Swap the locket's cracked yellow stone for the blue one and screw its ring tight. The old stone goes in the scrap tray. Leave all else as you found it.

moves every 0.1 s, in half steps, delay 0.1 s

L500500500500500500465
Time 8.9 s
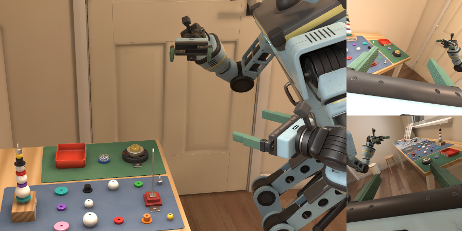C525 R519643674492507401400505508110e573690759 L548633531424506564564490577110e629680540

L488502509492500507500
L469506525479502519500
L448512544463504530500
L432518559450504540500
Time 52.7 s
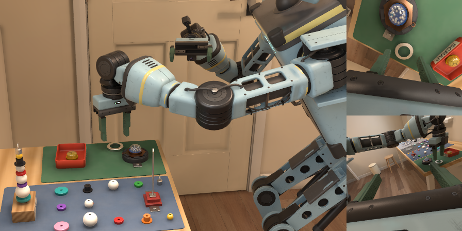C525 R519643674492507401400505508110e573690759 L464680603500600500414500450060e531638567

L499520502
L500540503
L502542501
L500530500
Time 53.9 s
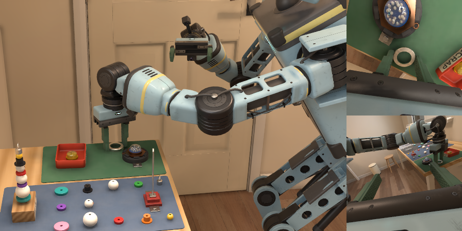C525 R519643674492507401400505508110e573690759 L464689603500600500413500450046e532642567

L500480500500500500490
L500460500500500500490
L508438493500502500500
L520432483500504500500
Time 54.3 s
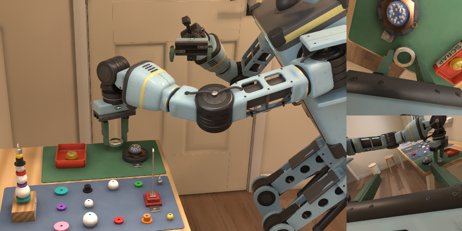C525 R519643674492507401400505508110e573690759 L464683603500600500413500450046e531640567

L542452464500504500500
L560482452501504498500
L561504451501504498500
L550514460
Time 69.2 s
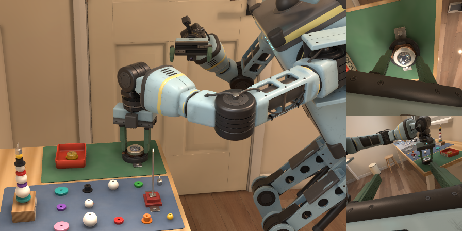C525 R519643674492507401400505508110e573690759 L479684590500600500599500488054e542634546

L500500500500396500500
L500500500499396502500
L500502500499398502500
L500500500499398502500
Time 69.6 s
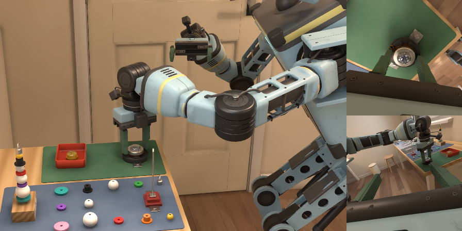C525 R519643674492507401400505508110e573691759 L479684590500600500579500561054e542635546

L500500500499396502500
L500500500500396500500
L500500500500398500500
L500500500499398502500
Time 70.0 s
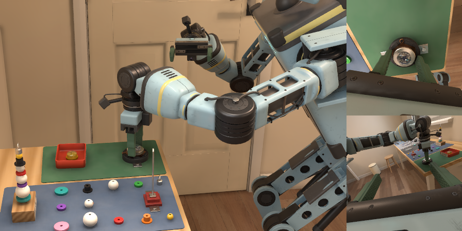C525 R519643674492507401400505508110e573691759 L479684590500600500514500599054e542637546

L500500500499396502500
L500500500499396502500
L500500500500398500500e502504501
L500500503500398500500
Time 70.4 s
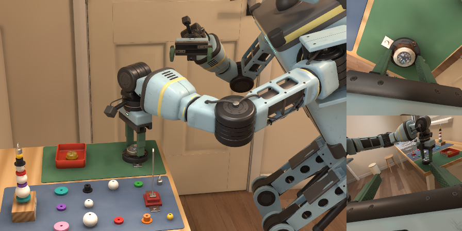C525 R519643674492507401400505508110e573690759 L479684590500600500440500580054e542639547

L499500502499396502500
L500502500499396502500
L501500498500398500500
L500500500500398500500
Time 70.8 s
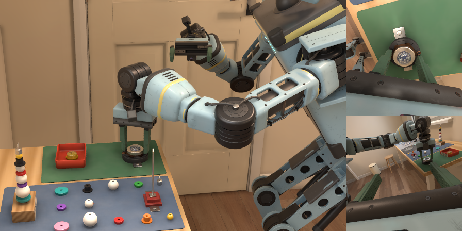C525 R519644674492507401400505508110e573690759 L479684590500600500401500516054e542641547

L500500500499396502500
L500500500499400502500
L500500500500432500500
L500500500500472500500
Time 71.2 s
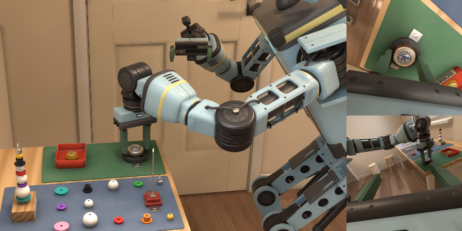C525 R519643674492507401400505508110e573690759 L479684590499600500416499445054e542643548

hold
hold
L500500500500502500460
L500500500500500500460
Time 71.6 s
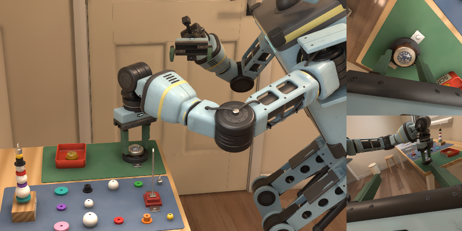C525 R519643674492507401400505508110e573690759 L479684590500600500420500441052e542644548

L500500500501500498490
L500500500500500500490
L500500500500504500490
L500500500500536500500
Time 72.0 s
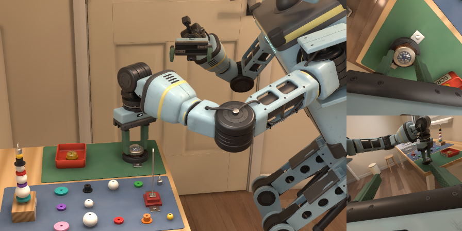C525 R519643674492507401400505508110e573690759 L479684590500600500419500441046e542644548

L500500500500576500500
L500500500501598498500e499484494
L500500500501602498500
L500500500500602500500
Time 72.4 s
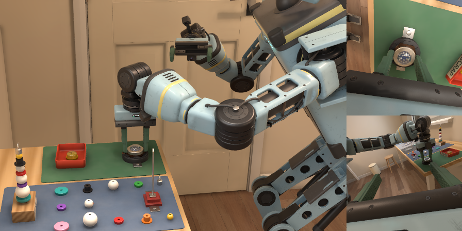C525 R519643674492507401400505508110e573690759 L479684590500600500400500493046e542642548

L500500500500602500500
L500500500501604498500
L500500500501604498500
L500500500500604500500
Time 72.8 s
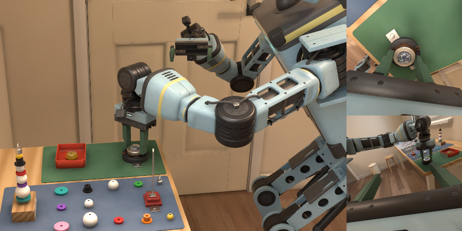C525 R519643674492507401400505508110e573690759 L479684590500600500424500565046e542640547

L500500500500604500500
L500500500500604500500
L500500500500604500500
L500500500501602498500
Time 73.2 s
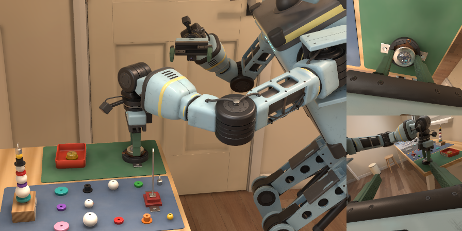C525 R519643674492507401400505508110e573690759 L479684590499600500492500600046e542638546

L499500502500602497500
L499500502500604500500
L499500502500604500500
L499500502501604498500
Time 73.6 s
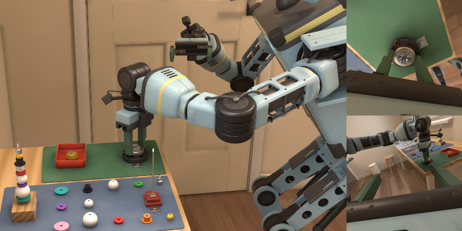C525 R519643674492507401400505508110e573690759 L479684590500600500564501577046e542636546

L499500502501604498500
L499502502503604500500
L499502502501604498500
L500502500501602498500
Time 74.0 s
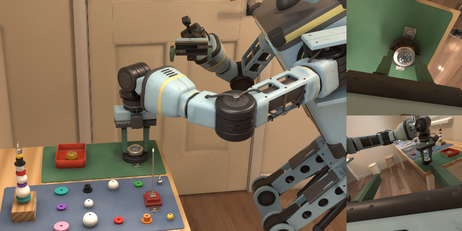C525 R519643674492507401400505508110e573690759 L479684590499600500600501510046e542635546

L502502501501602498500
L502502501501604498500e500488497
L502502501501604498500
L502502501500604497500
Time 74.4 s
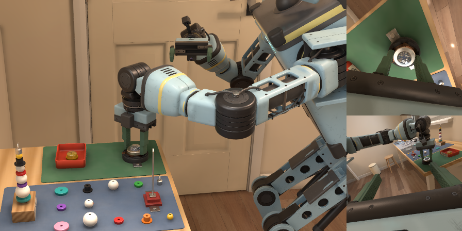C525 R519644674492507401400505508110e573690759 L479684590499600500578501437046e542633545

L502502501500604497500
L502502501500604497500
L502502501501602498500
L502502501501602498500
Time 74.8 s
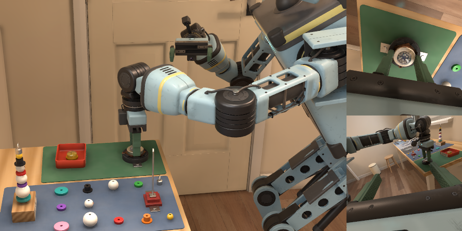C525 R519643674492507401400505508110e573690759 L479684590499600500512500401046e542632545

L500502500500600497500
L500500500500570497500
L500500500500528500500
hold
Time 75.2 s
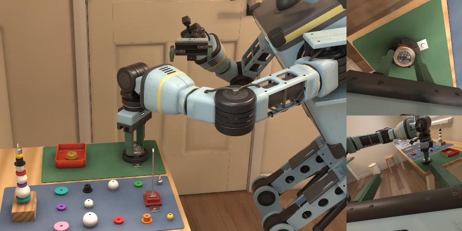C525 R519643674492507401400505508110e573690759 L479684590500600500454500411046e541631545

L500500500500500500500
L500500500500500500510
L500500500500500500508
hold
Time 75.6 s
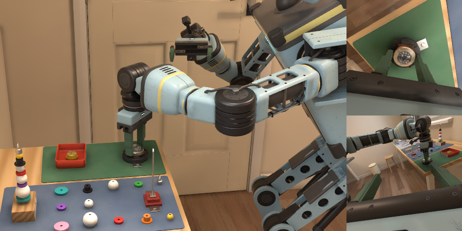C525 R519643674492507401400505508110e573690759 L479684590500600500454500411056e541632545

hold
L500500500500498500500
L500500500500464500500
L500500500500422500500
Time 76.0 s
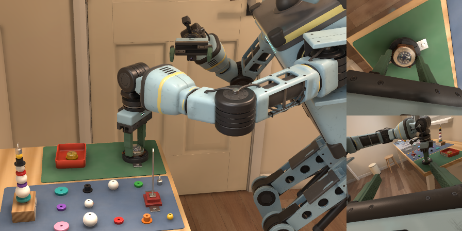C525 R519643674492507401400505508110e573690759 L479684590500600500457500410054e541632545

L500500500499400502500
L500500500499396502500
L500500500500396500500e500500500
L500500500500394500500
